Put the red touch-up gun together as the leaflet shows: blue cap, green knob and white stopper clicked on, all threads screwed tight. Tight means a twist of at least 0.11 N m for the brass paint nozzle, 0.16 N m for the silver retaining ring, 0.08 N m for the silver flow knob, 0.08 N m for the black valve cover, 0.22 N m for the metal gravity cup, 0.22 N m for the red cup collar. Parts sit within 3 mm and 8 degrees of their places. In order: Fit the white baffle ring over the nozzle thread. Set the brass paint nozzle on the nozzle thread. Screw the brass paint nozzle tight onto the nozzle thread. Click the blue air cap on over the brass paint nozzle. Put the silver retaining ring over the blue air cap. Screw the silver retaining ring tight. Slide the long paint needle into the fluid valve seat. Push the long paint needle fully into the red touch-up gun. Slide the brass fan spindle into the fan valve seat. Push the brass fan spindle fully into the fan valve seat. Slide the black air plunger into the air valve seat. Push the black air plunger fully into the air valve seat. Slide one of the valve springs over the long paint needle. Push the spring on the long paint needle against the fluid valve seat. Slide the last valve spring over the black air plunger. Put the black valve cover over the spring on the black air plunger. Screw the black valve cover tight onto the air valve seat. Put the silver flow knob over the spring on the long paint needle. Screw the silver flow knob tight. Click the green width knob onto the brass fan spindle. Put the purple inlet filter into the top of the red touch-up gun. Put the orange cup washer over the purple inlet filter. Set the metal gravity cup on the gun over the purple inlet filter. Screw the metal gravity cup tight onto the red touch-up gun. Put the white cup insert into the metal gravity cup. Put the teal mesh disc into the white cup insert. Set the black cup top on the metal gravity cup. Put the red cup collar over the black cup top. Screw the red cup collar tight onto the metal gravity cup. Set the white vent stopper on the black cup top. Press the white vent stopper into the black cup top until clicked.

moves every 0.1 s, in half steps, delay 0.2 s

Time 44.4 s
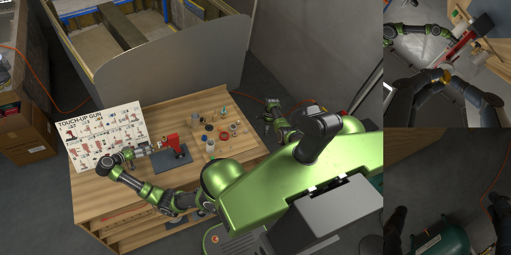C552 R628837520503595531502469595126t500425646i512574647m488574647e626756435 L448751417594500535473564571007t500513644i512486646m488490646e476767351

hold
hold
L504498500
L507498501
L510498502
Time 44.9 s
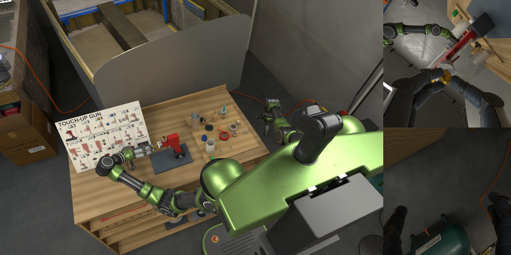C552 R628837520503595531502469595126t500425646i512574647m488574647e626756435 L448751417594500535473564571007t500513644i512486646m488490646e476767351

L512498503500498500500
L512498503
L512498501
L509498500
L509498500
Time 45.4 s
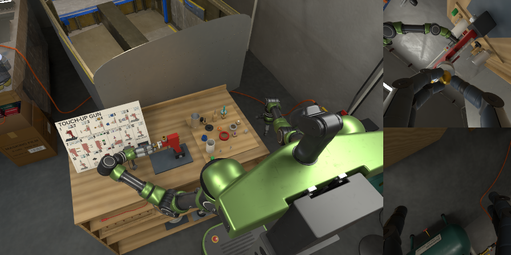C552 R628837520503595531502469595126t500425646i512574647m488574647e626756435 L450751418593500536472565571007t500513644i512486646m488490646e477768350

L509498500
L510498502
hold
L508498503
hold
